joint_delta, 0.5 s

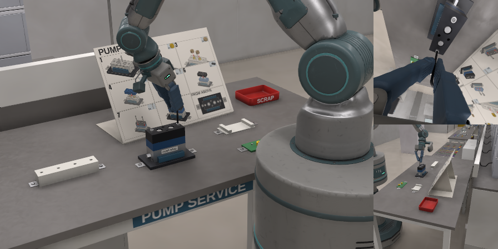R joints -39 37 109 -33 50 137, 469 220 150, 13 -43 -89, 96 30 -1, 4. Torso joints 252. Base. Camera -852 577 675, 88 -26 -39, -29 -95 -3

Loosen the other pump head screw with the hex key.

R478530403630621630496 B500500500
